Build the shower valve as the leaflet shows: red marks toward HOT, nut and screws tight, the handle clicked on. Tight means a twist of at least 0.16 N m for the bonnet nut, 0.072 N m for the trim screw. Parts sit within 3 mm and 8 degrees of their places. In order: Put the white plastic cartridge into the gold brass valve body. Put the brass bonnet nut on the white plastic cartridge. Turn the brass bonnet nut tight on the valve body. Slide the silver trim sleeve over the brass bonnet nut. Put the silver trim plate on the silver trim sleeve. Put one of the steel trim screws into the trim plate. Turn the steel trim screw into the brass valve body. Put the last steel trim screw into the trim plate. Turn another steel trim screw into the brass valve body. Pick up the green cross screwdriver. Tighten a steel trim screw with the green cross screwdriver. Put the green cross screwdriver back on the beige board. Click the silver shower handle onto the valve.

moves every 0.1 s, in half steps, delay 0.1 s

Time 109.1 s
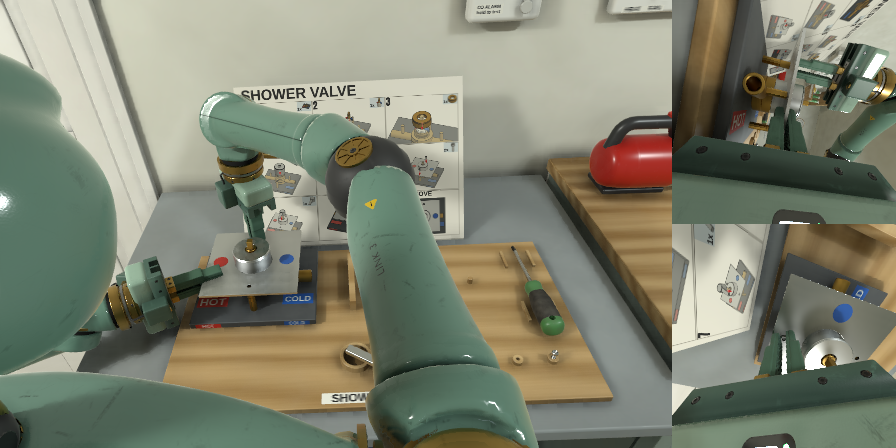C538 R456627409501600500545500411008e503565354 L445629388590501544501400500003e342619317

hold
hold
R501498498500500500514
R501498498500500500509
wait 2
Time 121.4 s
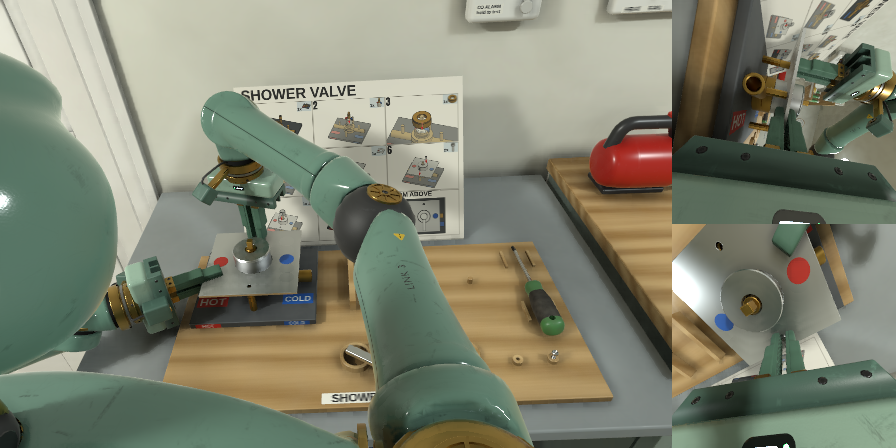C538 R457627409501600501408500540007e504581355 L445629388590501544501400500003e342619317

R498500499502612501500
R498500499502612501500
R498500499502612501500e504480501
R498500499502612501500
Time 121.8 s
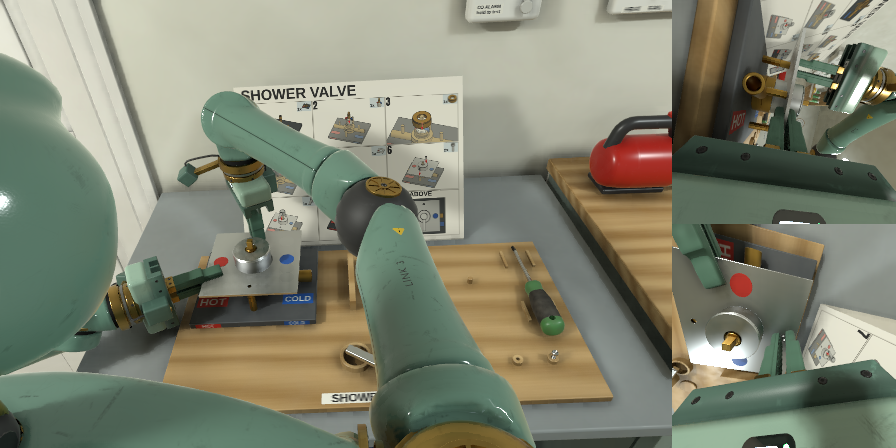C538 R457627409501600501466500594007e505578355 L445629387590501544501400500003e342619317

R498500499502610501500
R498498499502612501500
R498498499503612500500
R498498499503612500500
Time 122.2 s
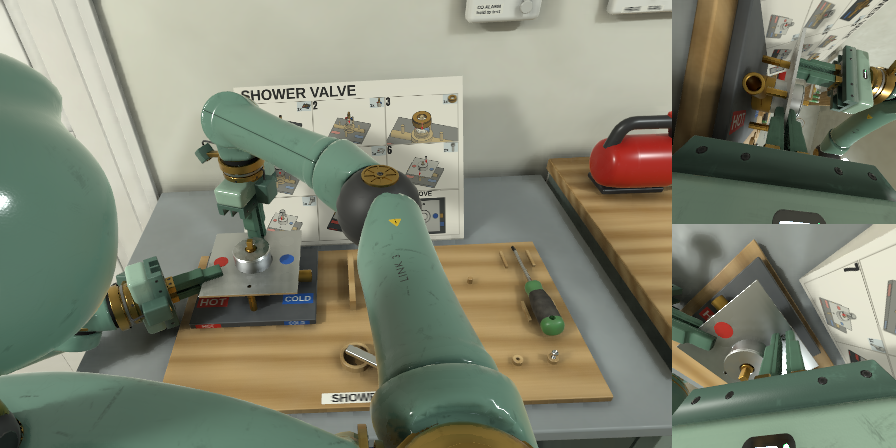C538 R457627409500600501545499589007e505575355 L445629387590501544501400500003e342619317

R498498499502610501500
R498498499502610501500e498480499
R500498500502610501500
R500498500502612501500
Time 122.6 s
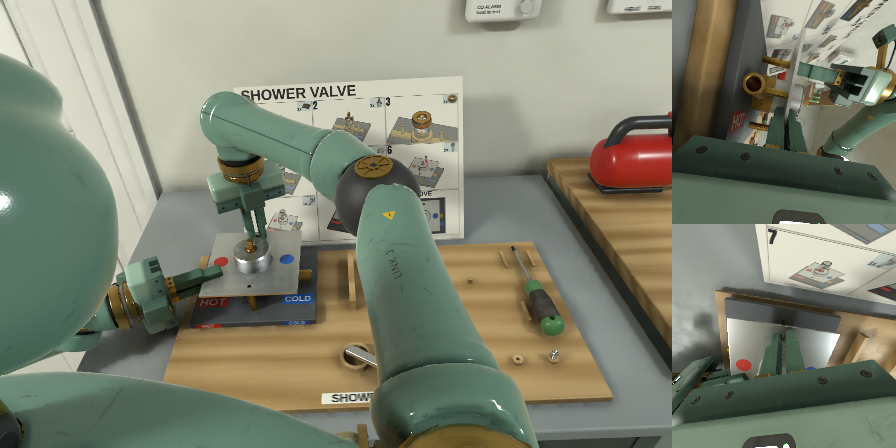C538 R457627409501600500595499530007e505571355 L445629388590501544501400500003e342619317

R500498500503612500500
R500498500503612500500
R500498500503612500500e495478496 L500498500500500500500
R500498500503612500500
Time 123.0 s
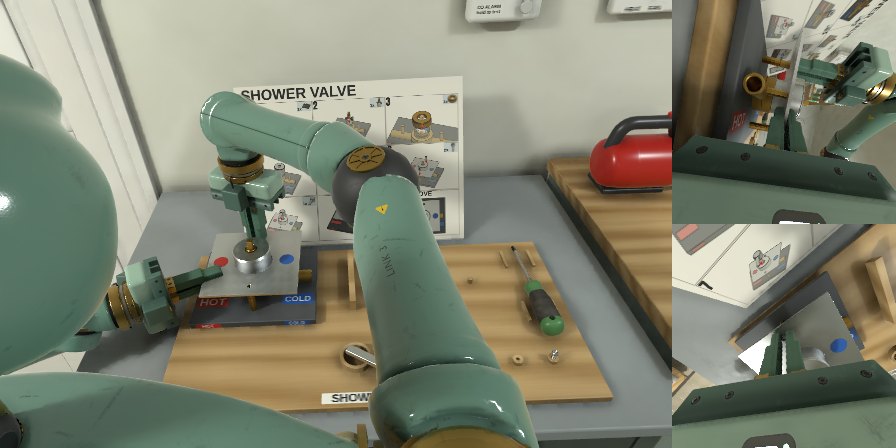C538 R456627409501600500592500461007e504568354 L445629388590501544501400500003e342619317

R500498500503612500500
R500498500502586501500
R500498500502544501500
hold
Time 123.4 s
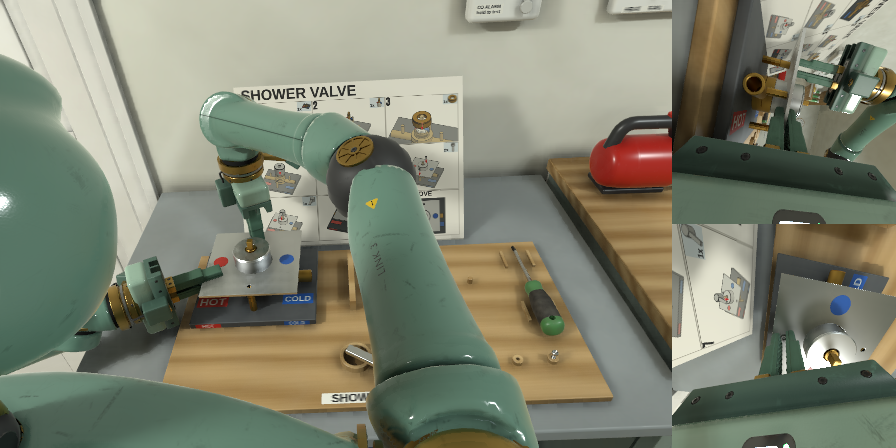C538 R456627409501600501541500409007e503565354 L445629388590501543501400500003e342619317

R501498498500502500500
hold
R501498498500500500515
hold
hold
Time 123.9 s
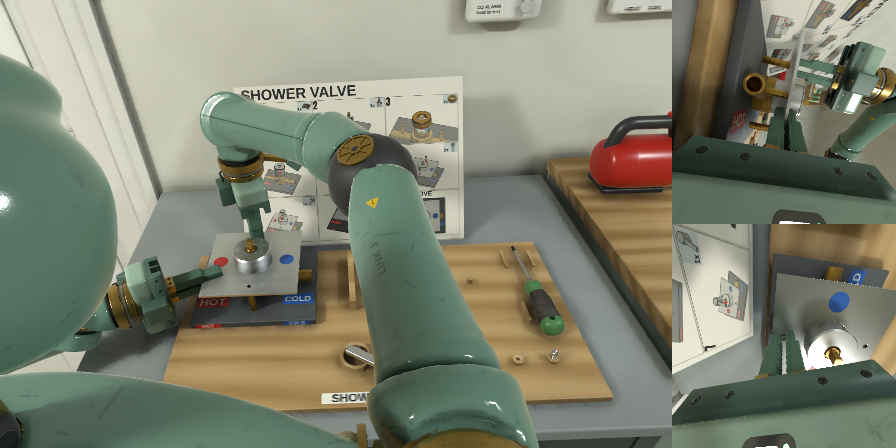C538 R456627409500600501535501407009e504564354 L445629388590501543501400500003e342619317

hold
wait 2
R500474500
R505448496500496500500
R533442483500478500500
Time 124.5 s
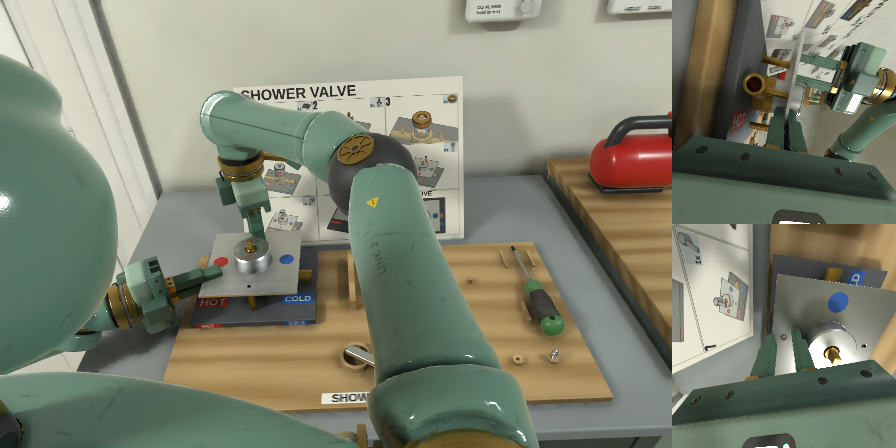C538 R456626409500600501536501407022e504564354 L445629388590501543501400500003e342619317

R564454468500458500504e588452494
R587476458500444500500e612468492
R593496453497438500500e619490485
R597508451497434500500
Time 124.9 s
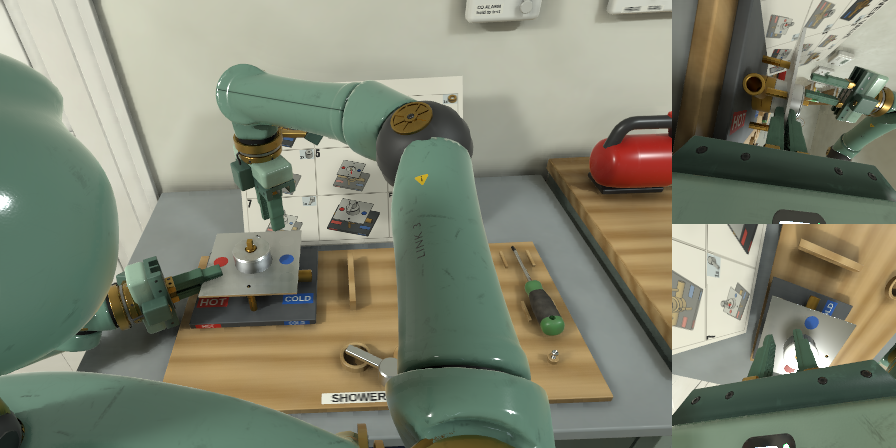C538 R468616403500600502558501419026e519555352 L445629388590501543501400500003e342619317

R597510451497434500500
R597512451498434499500
R599514449498434499500
R596514450496436499500
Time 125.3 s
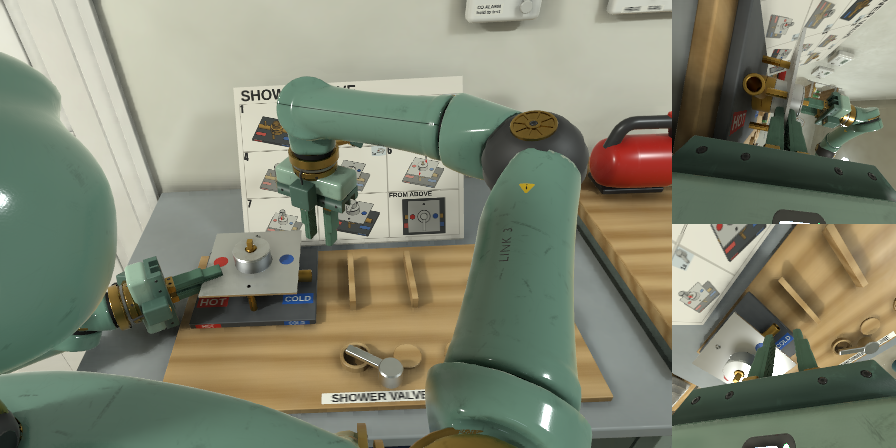C538 R488618394500600502589501454026e544558346 L445629388590501543501400500003e342619316

R597512451496436499500
R595512451498434499500
R595514451498434499500
R597514451498434499500
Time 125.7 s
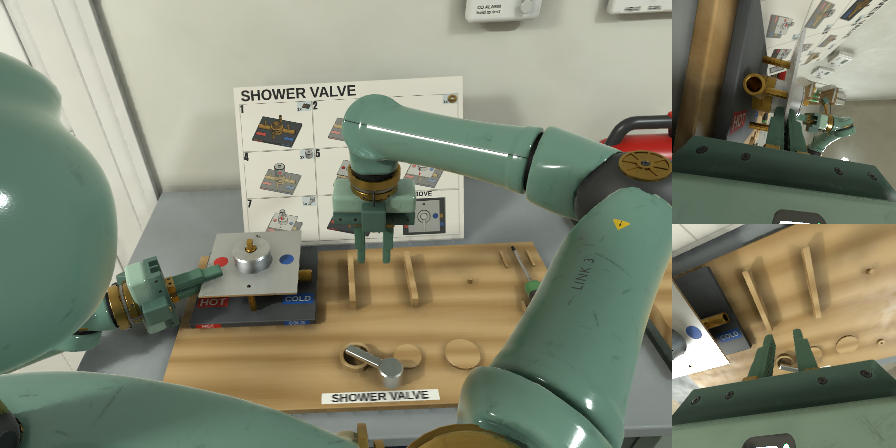C538 R508620384499600501600501499026e563564336 L445629388590501543501400500003e342619316

R597514451498434499500
R597512451498434499500
R597514451497434498500
R597514451497434498500
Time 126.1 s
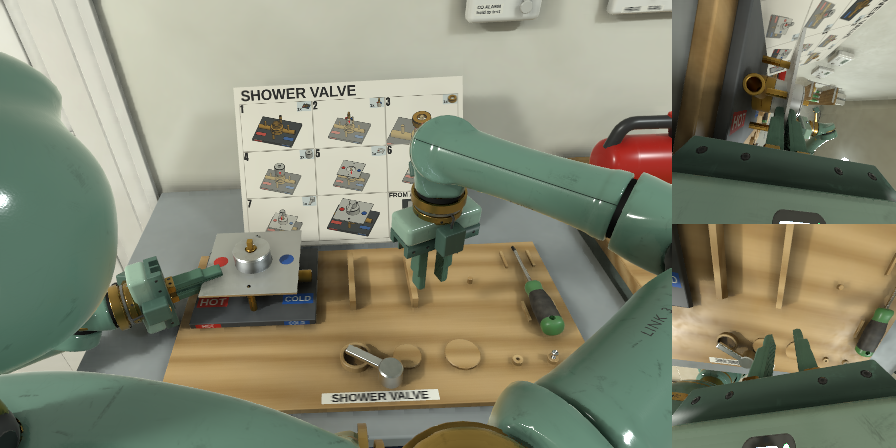C538 R525623375499600501592500539026e578570321 L445629388590501543501400500003e342619316

R597512451498436499500
R596512450497436500500
R596516450498434499500
R593524453498434499500
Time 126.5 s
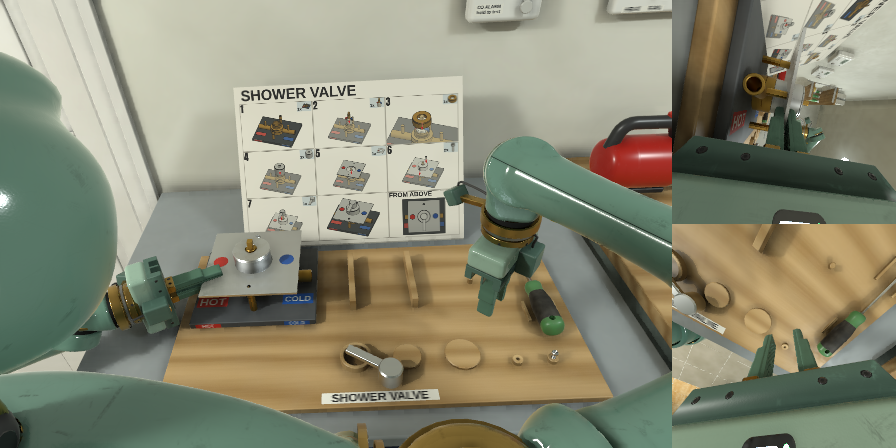C538 R548626364499600500559500580026e587574303 L445629388590501543501400500003e342619317

R588532456498438499500
R564540468500456500500
R539544479500472500500
R516530489
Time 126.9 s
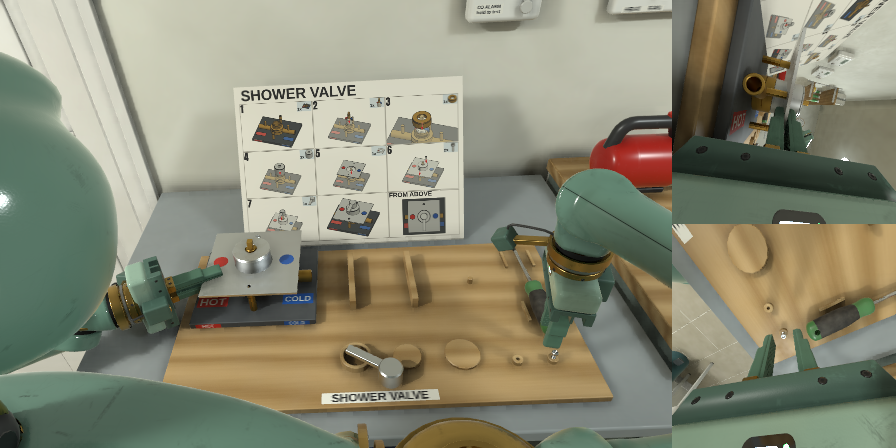C538 R566633356500600500522500598026e591576288 L445629388590501543501400500003e342619317

R505512496
hold
hold
hold
hold
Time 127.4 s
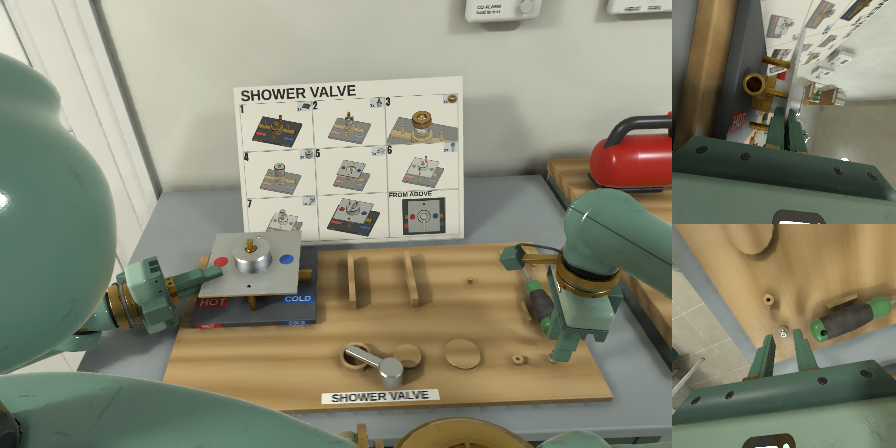C538 R568637355500600500516500599026e591577286 L445629388590501543501400500003e342619317

R498498499
hold
R498500499
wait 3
R500512500
R500522500
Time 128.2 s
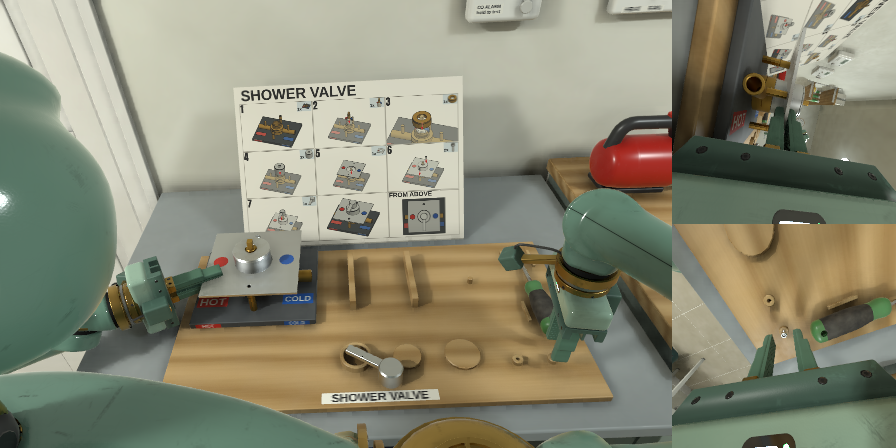C538 R567637355500600500516500599026e591577286 L445629388590501543501400500003e342619317

R501518498
R501506498
hold
hold
R500500500500500500474
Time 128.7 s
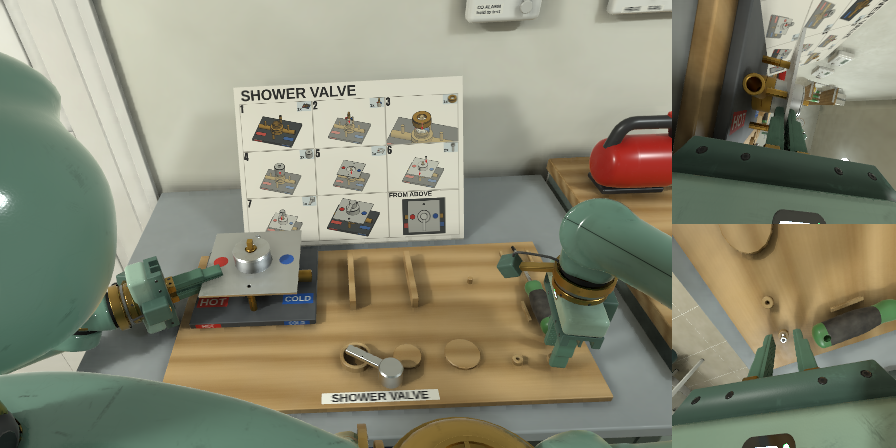C538 R567640355500600500516500599026e591577287 L445629388590501543501400500003e342619317

hold
hold
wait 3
R500492497
R500484497
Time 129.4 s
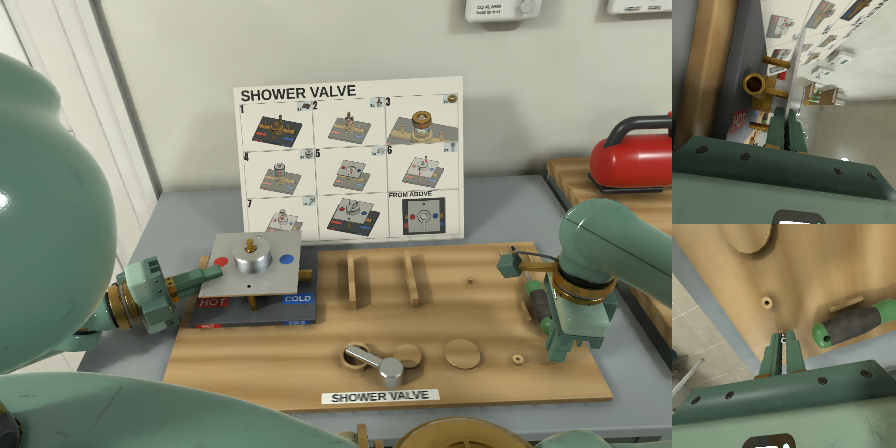C538 R567640355500600500516500599008e591577287 L445629388590501543501400500003e342619317

R500480500
R497480500500498500500
R486470502500492500500
R471460505500482500500
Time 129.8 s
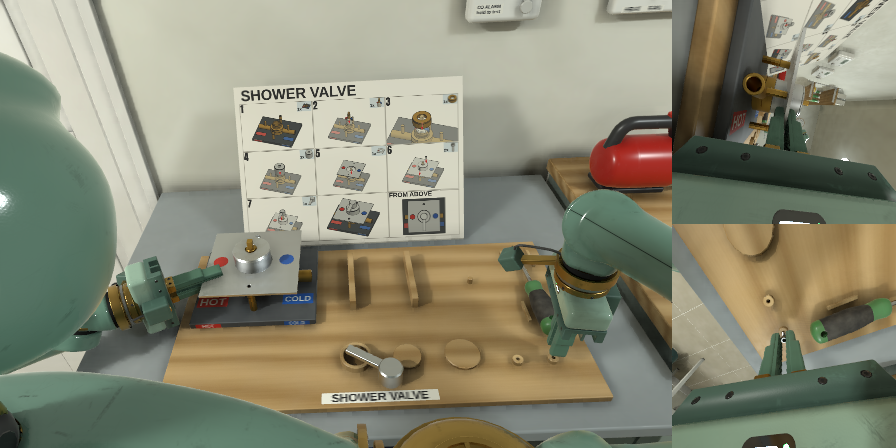C538 R567637355500600500516500599008e591577286 L445629388590501543501400500003e342619317

R448462513498462499500
R428472516498442499500
R418480518500432500500
R417486517499430502500
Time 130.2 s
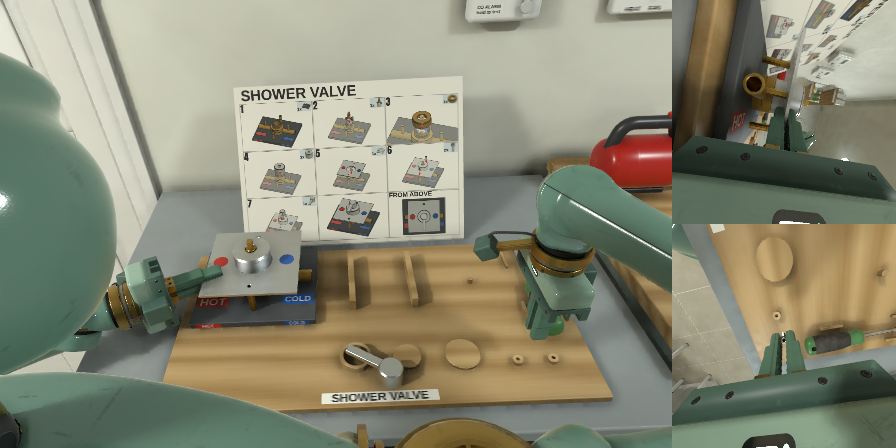C538 R557629357501600500490500599008e590576293 L445629388590501543501400500003e342619317

R415490519499430502500e480492565
R415492519499432502500
R417490520502432501500
R417490517500430503500
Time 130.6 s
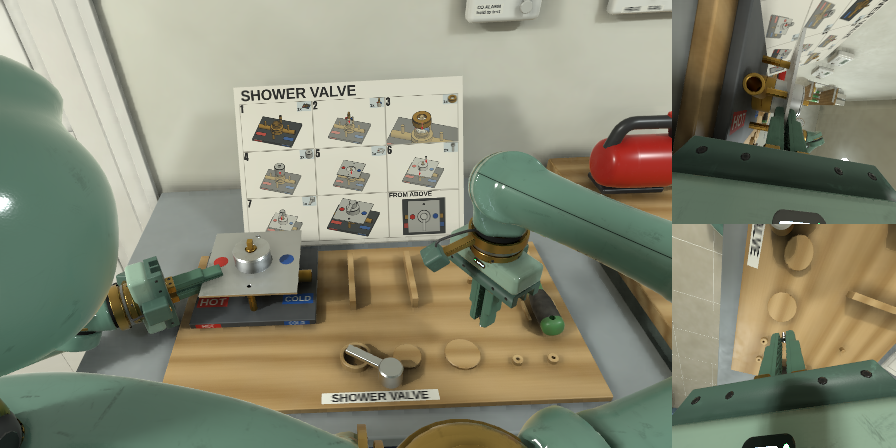C538 R539627361501600500443501582008e586575306 L445629388590501543501400500003e342620317

R417490517499430502500
R417490517500432500500
R415490519500432500500
R415490519502430501500
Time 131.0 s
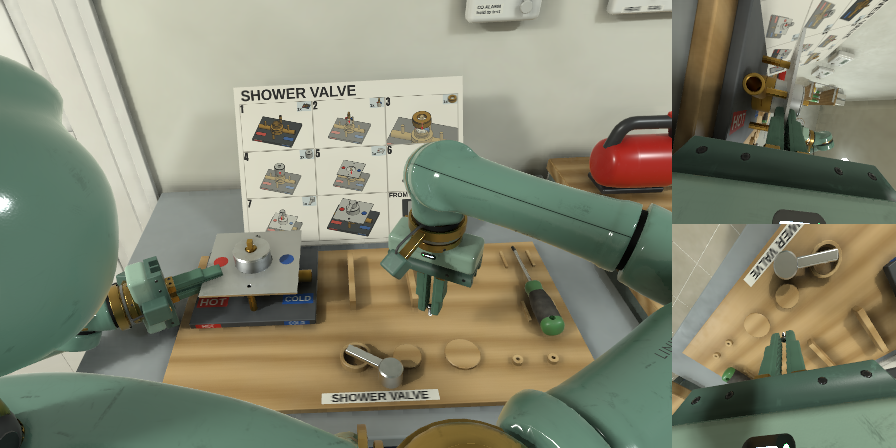C538 R522625365501600500410501544008e578575320 L445629388590501543501400500003e342619317

R415490519500430503500
R417490517499432502500
R415490519500430500500
R415490519502432501500
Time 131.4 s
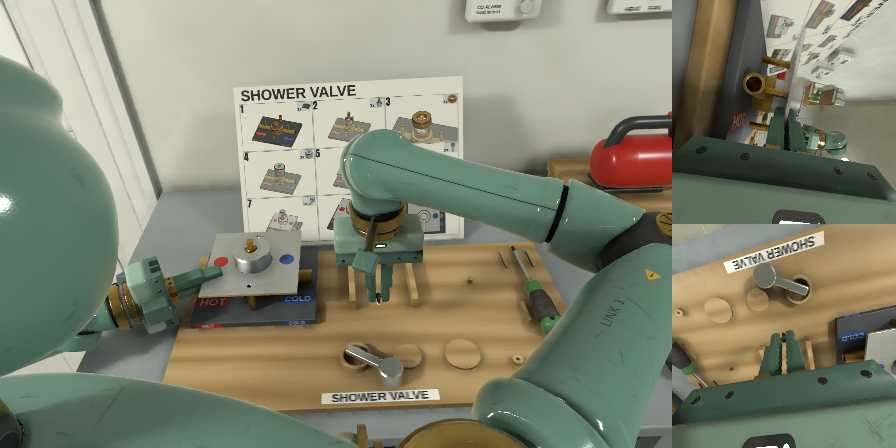C538 R504623369501600500400501494008e567576334 L445629388590501543501400500003e342619317

R417490517502432501500
R417490517502432501500
R415490519500430500500
R415490519500430500500
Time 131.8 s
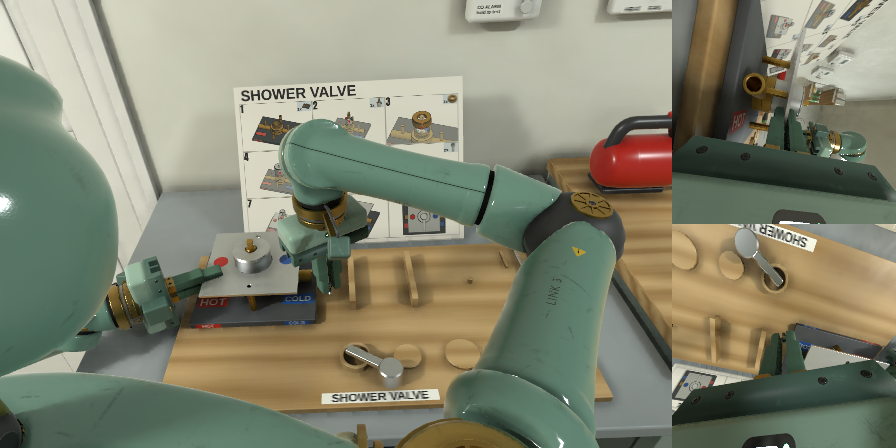C538 R486621373501600501416501446008e552578345 L445629388590501543501400500003e342619317

R417492517502430501500
R417492517500432503500
R418496518500434503500
R427502517502438501500
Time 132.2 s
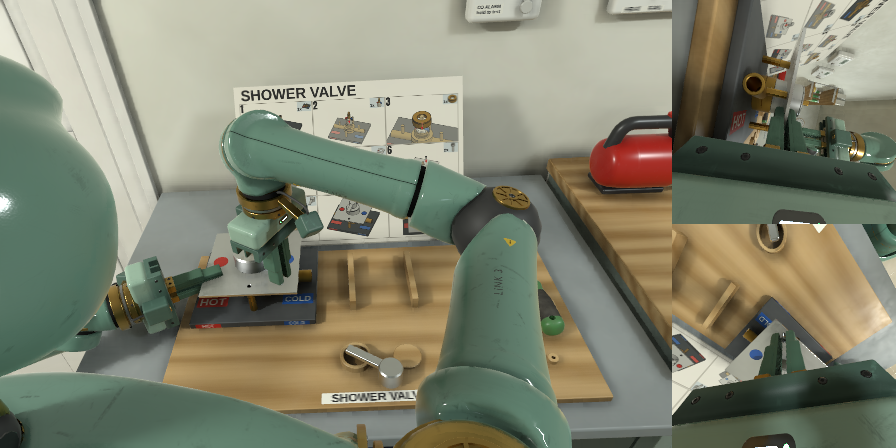C538 R471620376501600501447501415008e535581352 L445629388590501543501400500003e342619317

R449510511502458501500
R470514507502478501500
R488510503
R497504500
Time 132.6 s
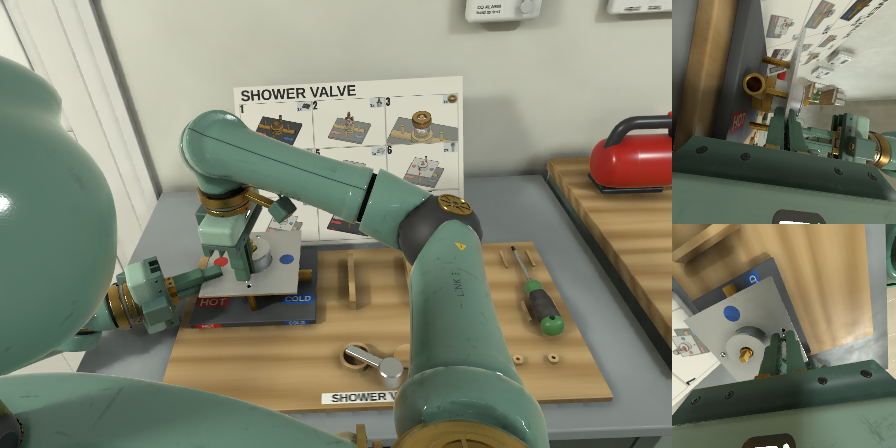C538 R457621379500600501483501401008e522585354 L445629388590501543501400500003e342619317

hold
hold
R504500498
R508504496
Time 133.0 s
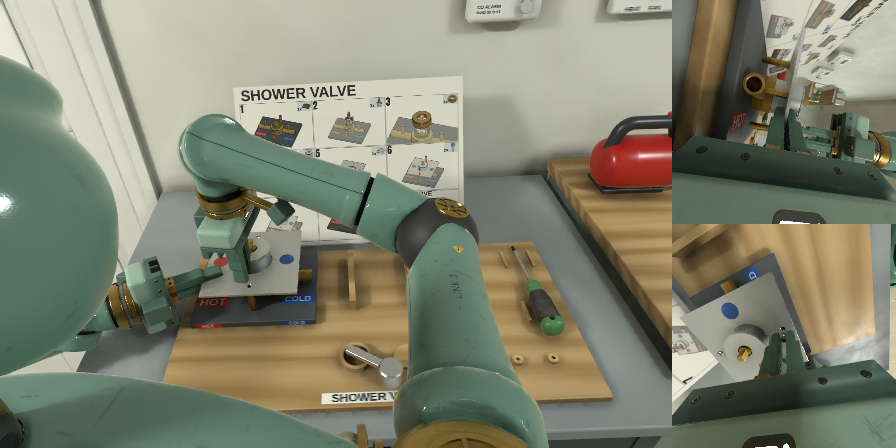C538 R456622379499600501484501401008e522586354 L445629388590501543501400500003e342619317

R507508498
R504510498
R501512498
R501510498
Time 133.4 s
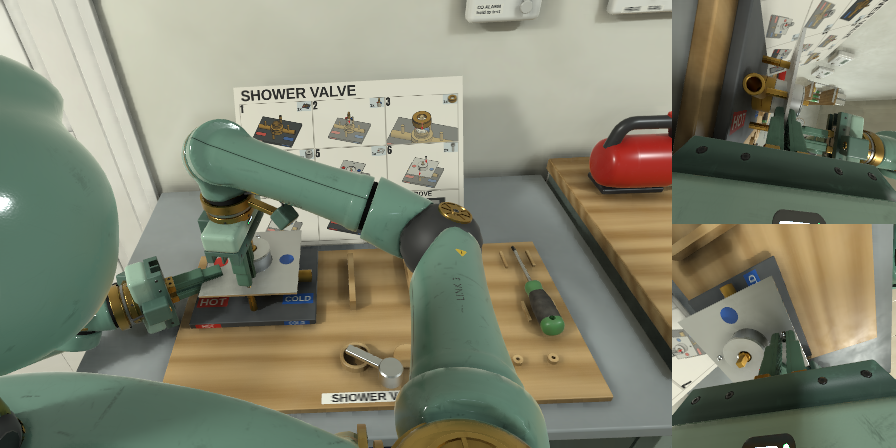C538 R457624379499600501484501401008e523587354 L445629388590501543501400500003e341619317

R500506500
hold
hold
hold
R500508497
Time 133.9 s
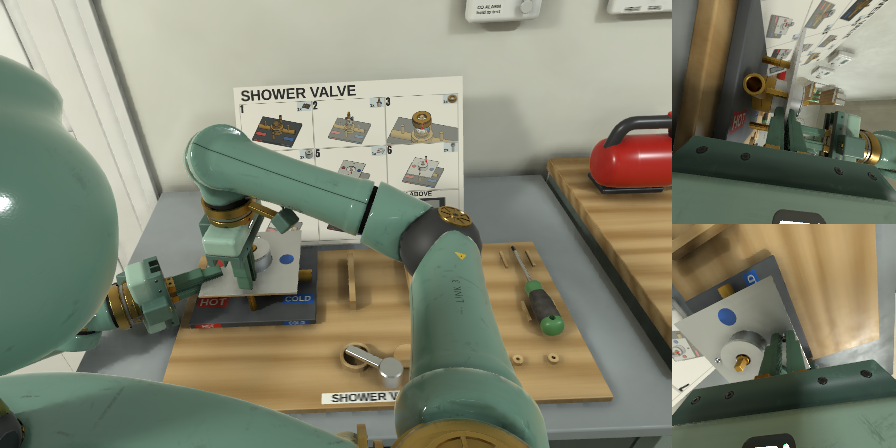C538 R457625379500600501483501401008e523589354 L445629388590501543501400500003e342619317

R500514497
R501512498
hold
hold
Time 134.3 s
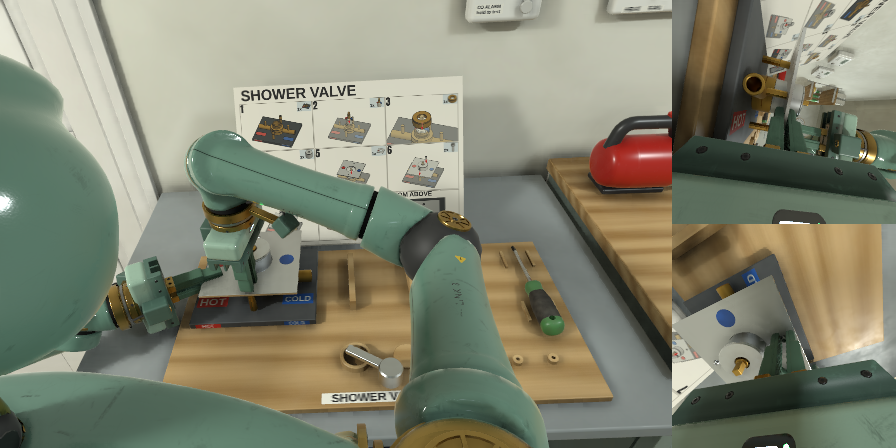C538 R457627379500600502483502401008e523590353 L445629388590501543501400500003e341619317

R501502496500544500500
R501502496500588500500
R501502496499608502500e506472502
R501502496499610502500
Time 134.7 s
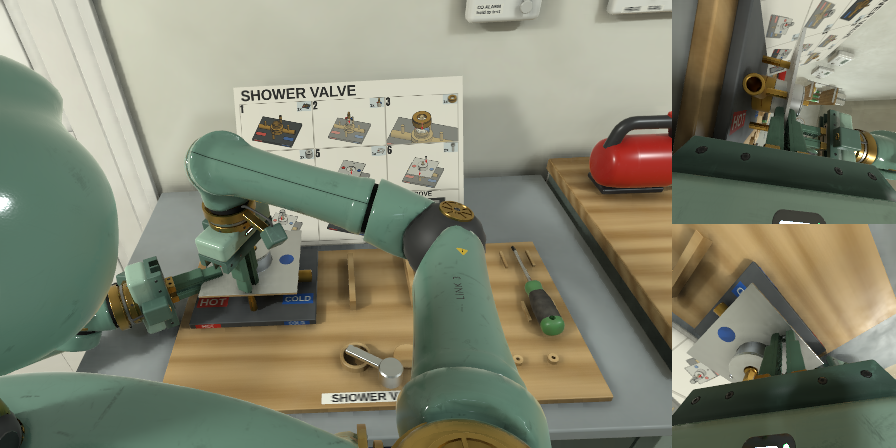C538 R457627379500600502446502416008e524587354 L445629388590501543501400500003e342619317

R501502496499610502500
R501502496499610502500
R501502496499610502500
R501502496499612502500
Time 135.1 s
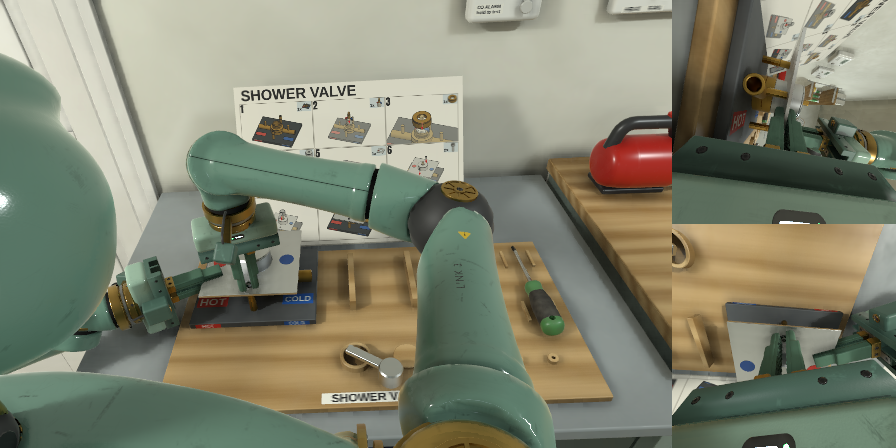C538 R457627379500600502402500479008e525580354 L445629388590501543501400500003e342619317

R501502496499610502500
R501502496499610502500
R501502496499610502500
R502502497499612502500
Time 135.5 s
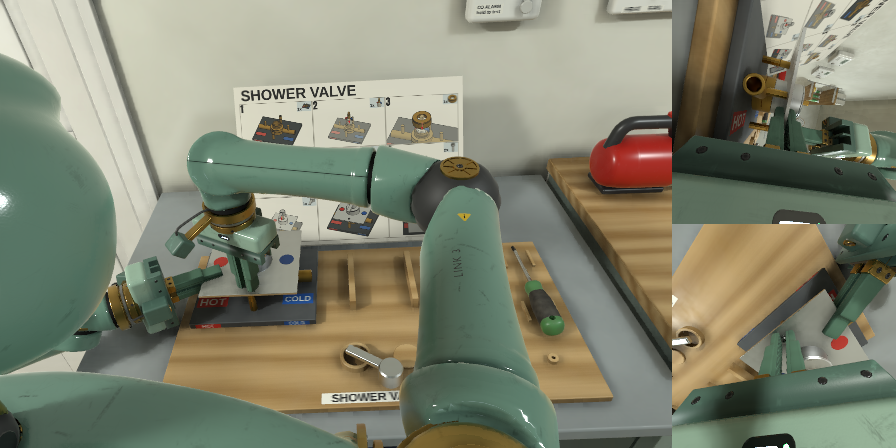C538 R457627379499600502416498554008e526573354 L445629388590501543501400500003e342619317

R502502497500610500500
R502500497498610499500
R504500495499610502500
R504500495499610502500
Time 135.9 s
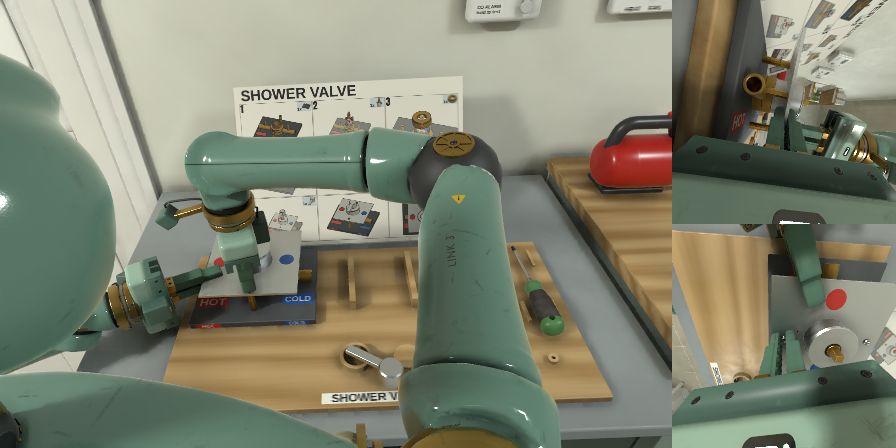C538 R457627380500600502480498598008e525565353 L445629388590501543501400500003e342619317

R504500495499610502500
R502500494498612499500
R502500494498610499500
R502500494499612502500
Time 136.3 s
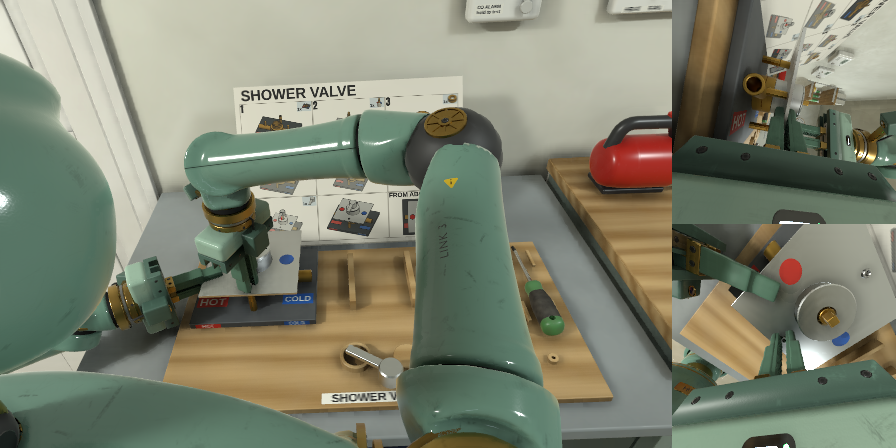C538 R457627380500600502556498583008e523558352 L445629388590501543501400500003e342619317

R502500494499612502500
R502500494499610502500
R502500494497610500500e474454485
R502500494497612500500e482464487
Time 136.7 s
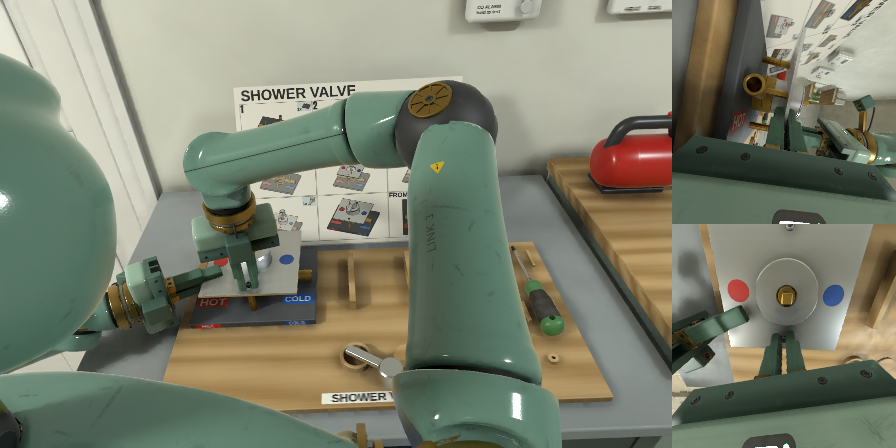C538 R457627380499600502596500528008e520550350 L445629388590501543501400500003e342619317

R502498494500610500500e489484494
R502498494500602500500e497494498
R502498494500566500500
hold
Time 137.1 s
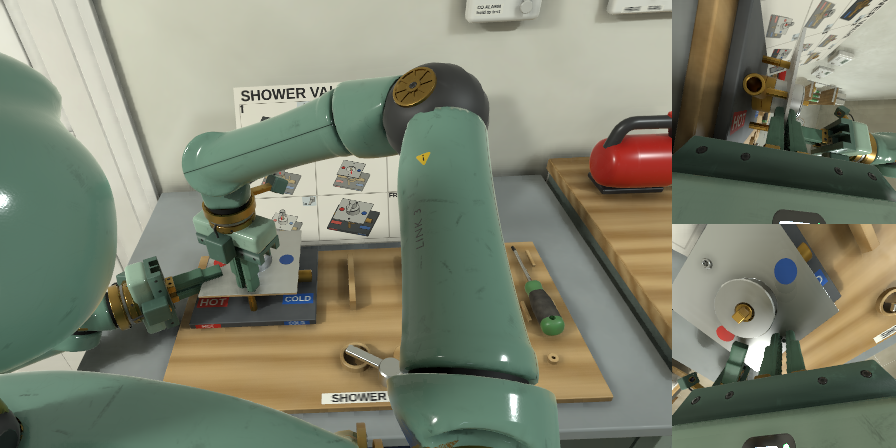C538 R457627380500600502585501447008e517545349 L445629388590501543501400500003e342619317

hold
hold
R502498494497502500514
R502498494497502500509
hold
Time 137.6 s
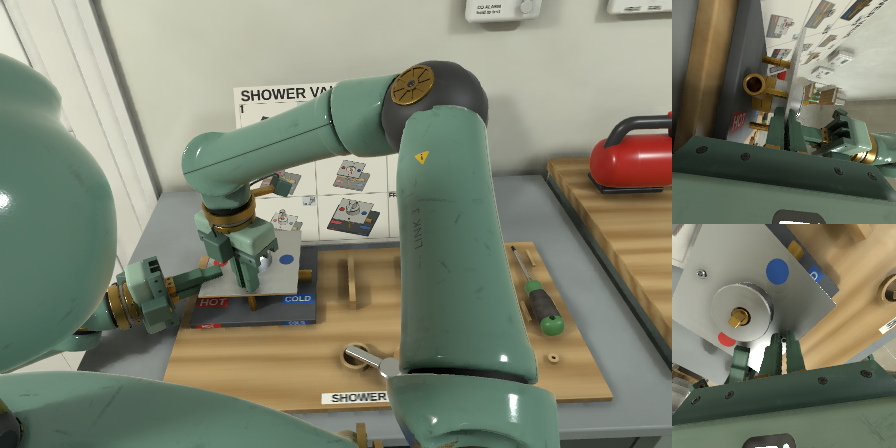C538 R457627380500600502582501443008e517545348 L445629388590501543501400500003e342619317

hold
R500500500500476500500 L501498498
R500500500500434500500
R501500498500402500500
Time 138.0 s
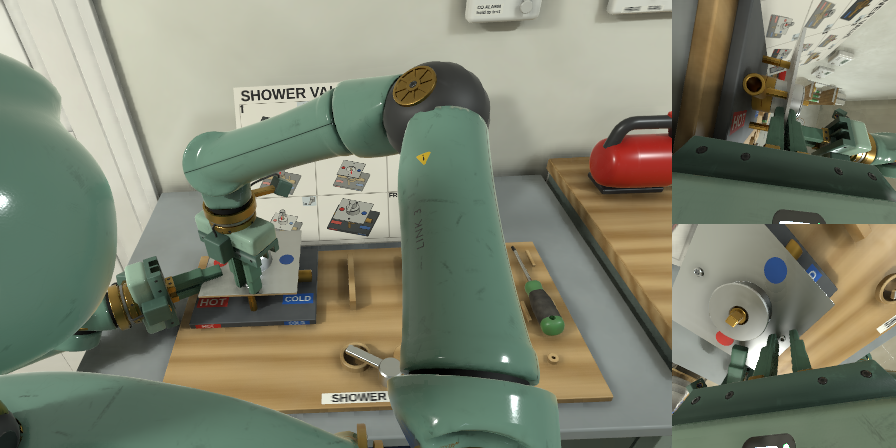C538 R457627379500600501585501447017e518545349 L445629388590501543501400500003e342619317

R501498498501390498500
R500498497501388498500
R498500499498390499500
R500500500498390499500
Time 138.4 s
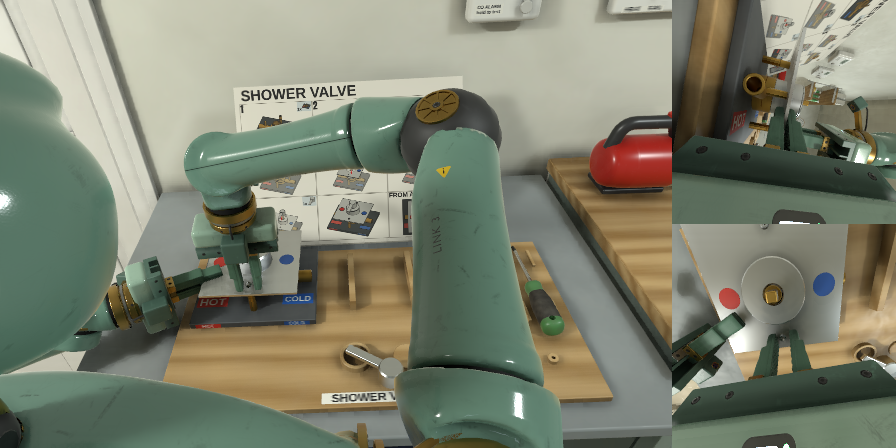C538 R457627379500600502598500520017e522553351 L445629388590501543501400500003e342619317

R501500498501390498500
R501500498501390498500
R500500497500390497500
R498498499498390499500
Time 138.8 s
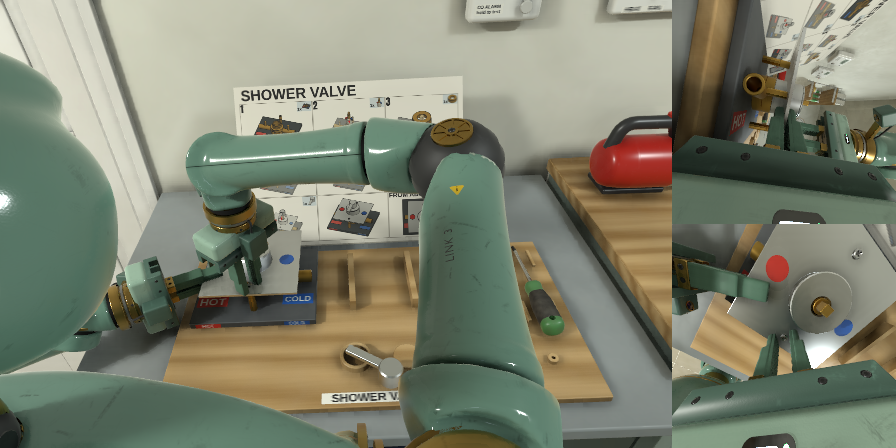C538 R457627379500600502554499584017e525562353 L445629388590501543501400500003e342619317

R500498497498390499500
R501500498500390500500
R501500498501390498500
R500500500501390498500
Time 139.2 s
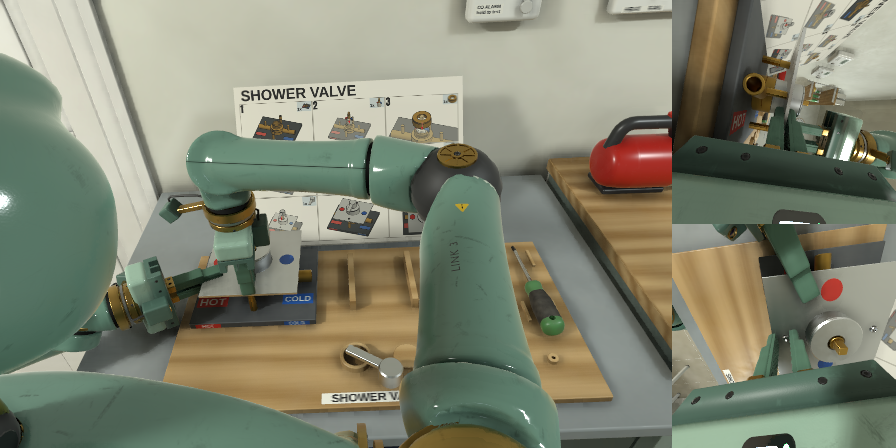C538 R457627379500600501477499597017e526570354 L445629388590501543501400500003e342619317

R498500499501390498500
R498500499500390500500
R500498497498390499500
R501498498500390497500
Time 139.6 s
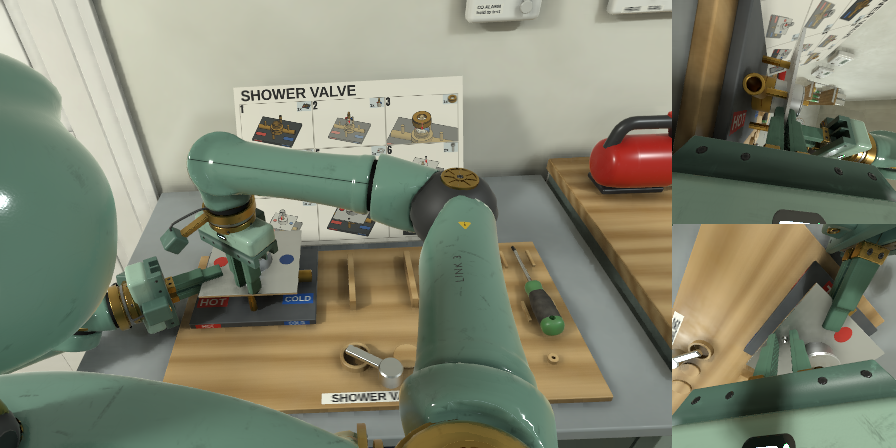C538 R457627379499600501414499551017e526577354 L445629388590501543501400500003e342619317

R501500498501390498500
R500500497500390500500
R498500499498388499500
R498498499501390498500
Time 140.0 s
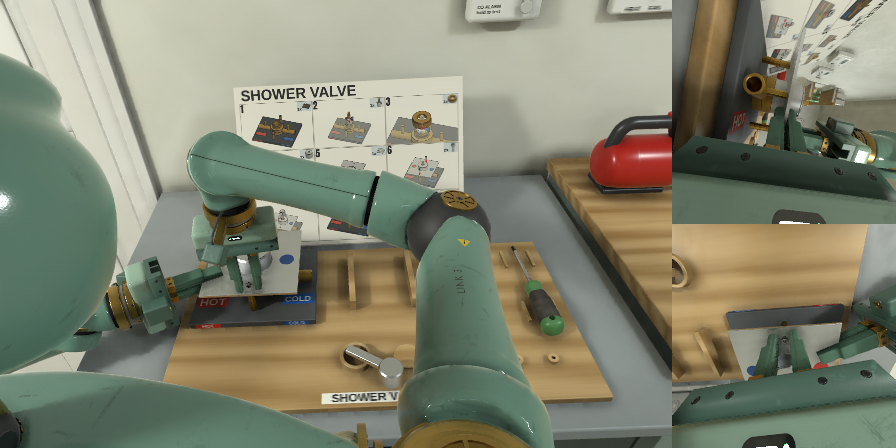C538 R457627379500600501403500474017e525584354 L445629388590501543501400500003e342619316

R500498500501390498500e489540494
R501498498501390498500
R501500498498392499500
R500500497498416499500
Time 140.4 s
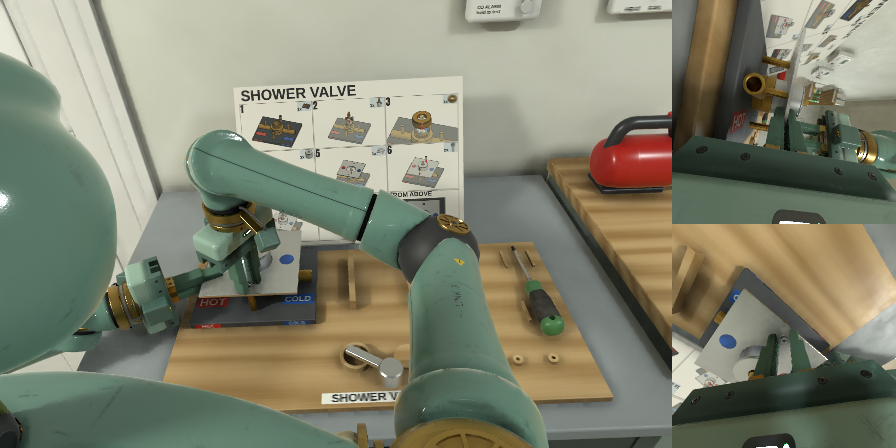C538 R457627379500600501452501412017e522592353 L445629388590501543501400500003e342619316

R498500499500456500500
hold
hold
hold
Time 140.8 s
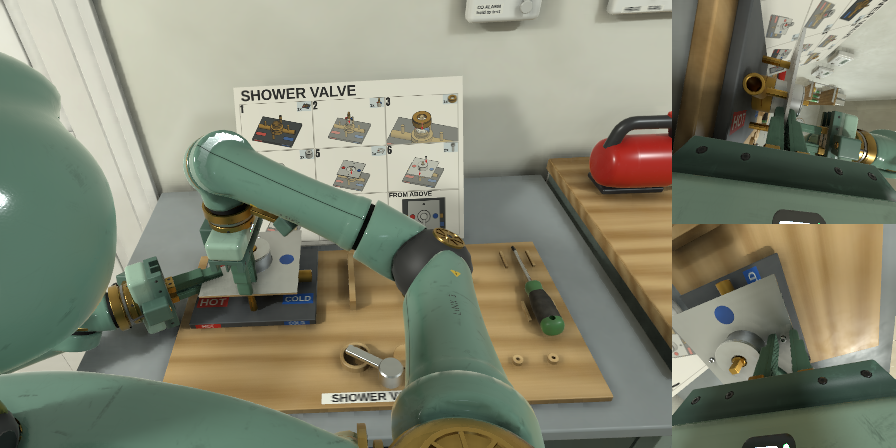C538 R457627379499600501489501401017e521595352 L445629388590501543501400500003e342619316

R501498498500502500483
hold
R500500497500500500500
hold
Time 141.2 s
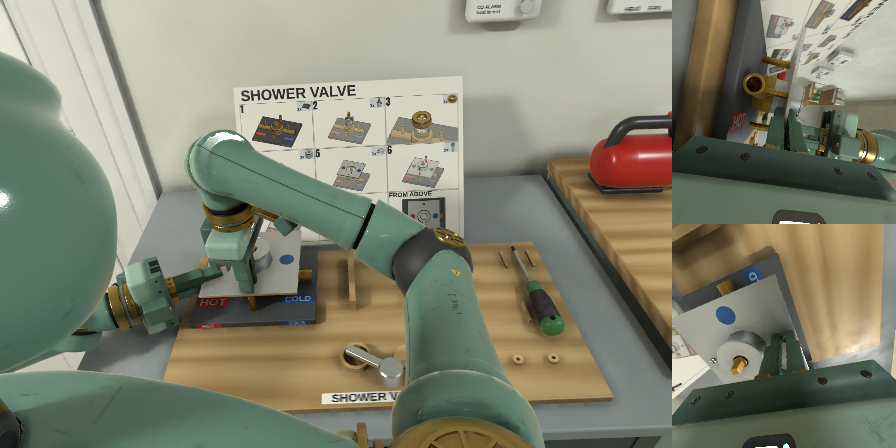C538 R457627379499600501489501401008e521595352 L445629387590501543501400500003e342619316

R501500496500524500500
R501500496500566500500
R501500496499598502500
R501500496499610502500
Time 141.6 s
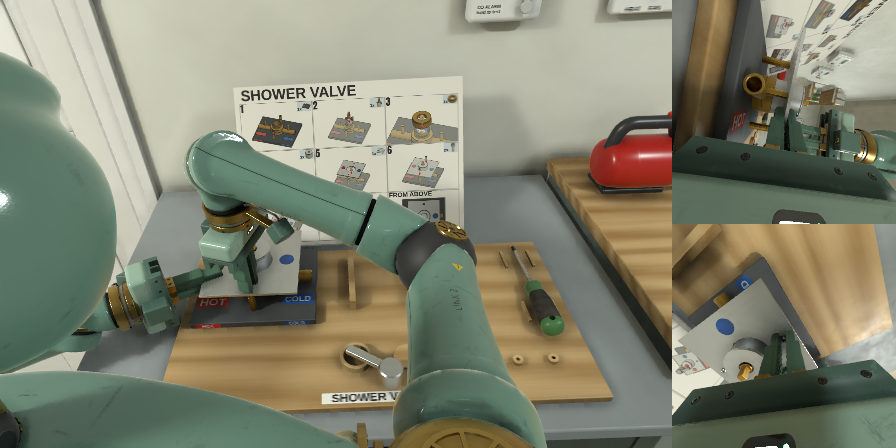C538 R457627379500600502469502405008e522593353 L445629387590501543501400500003e342619316

R501500496499612502500
R501500496499612502500
R501500496499612502500
R501500496500612500500
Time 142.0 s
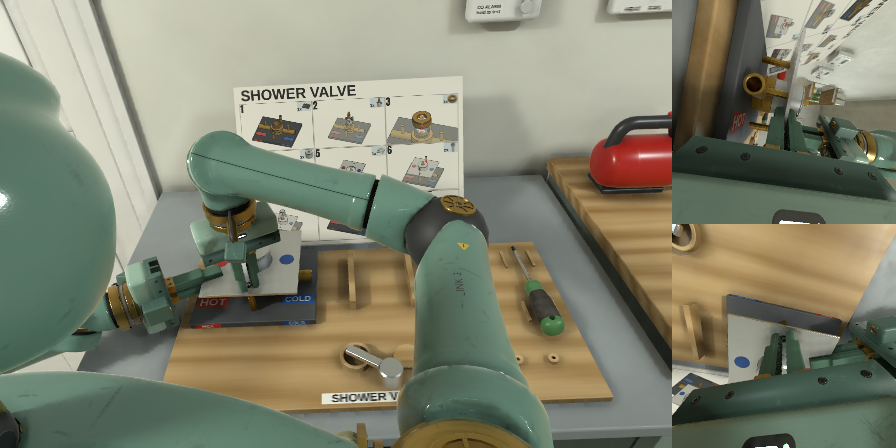C538 R457627379499600502407500465008e525585354 L445629387590501543501400500003e342619316

R501500496500614500500
R501498496499612502500e504468501
R501498496499610502500
R501498496499614502500
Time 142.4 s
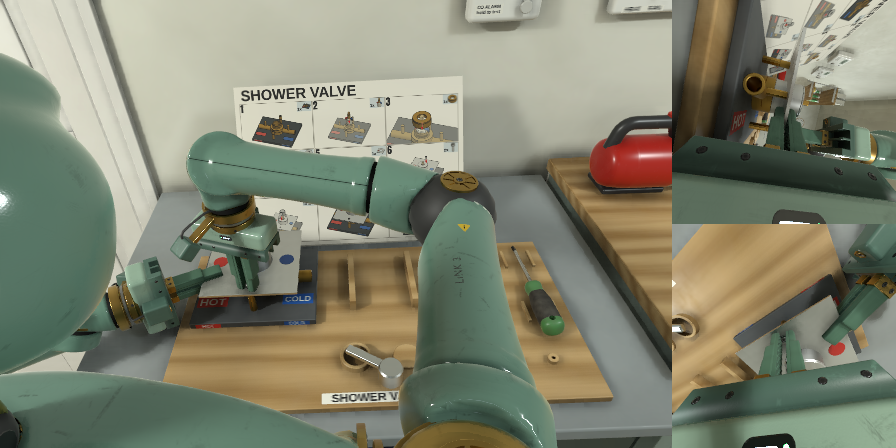C538 R457627379500600502410499543008e525577354 L445629387590501543501400500003e342619316

R501498496500612500500
R501498496500612500500
R501498496499612502500
R501498496500612503500
